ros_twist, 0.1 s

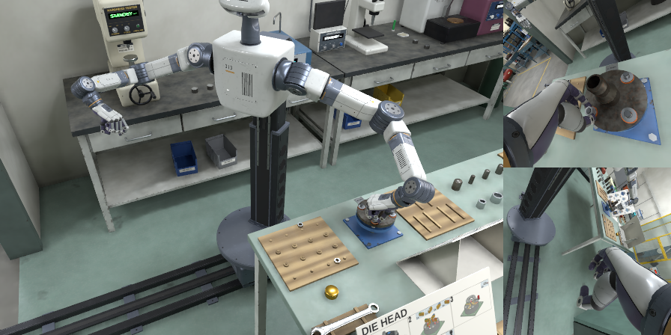R 440 -421 1018, 24 9 -97, -36 93 0, 22, tips 16 21 107, 17 72 108, 7 44 74, -10 40 66, -22 39 60. L 235 627 906, 0 -1 -100, 5 100 -1, 5, tips 16 -33 124, 17 -61 126, 6 -44 68, -10 -41 61, -21 -40 55. Base. Camera 1307 775 1906, -67 -41 -61, -52 85 -1

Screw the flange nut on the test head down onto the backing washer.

right_twist: {linear: {x: 0.000, y: 0.000, z: 0.000}, angular: {x: 0.00, y: 0.00, z: 0.00}}
right_gripper: {position: 0.022}
right_thumb: {thumb_x: 0.000, thumb_y: 0.000, thumb_z: 0.000}
right_index: {index_x: 0.000, index_y: 0.000, index_z: 0.000}
right_middle: {middle_x: 0.000, middle_y: 0.000, middle_z: 0.000}
right_ring: {ring_x: 0.000, ring_y: 0.000, ring_z: 0.000}
right_little: {little_x: 0.000, little_y: 0.000, little_z: 0.000}
left_twist: {linear: {x: 0.000, y: 0.000, z: 0.000}, angular: {x: 0.00, y: 0.00, z: 0.00}}
left_gripper: {position: 0.000}
left_thumb: {thumb_x: 0.003, thumb_y: -0.011, thumb_z: -0.005}
left_index: {index_x: 0.003, index_y: 0.010, index_z: -0.005}
left_middle: {middle_x: 0.000, middle_y: 0.000, middle_z: 0.000}
left_ring: {ring_x: 0.000, ring_y: 0.000, ring_z: 0.000}
left_little: {little_x: 0.000, little_y: 0.000, little_z: 0.000}
cmd_vel: {linear: {x: 0.000, y: 0.000}, angular: {z: 0.00}}
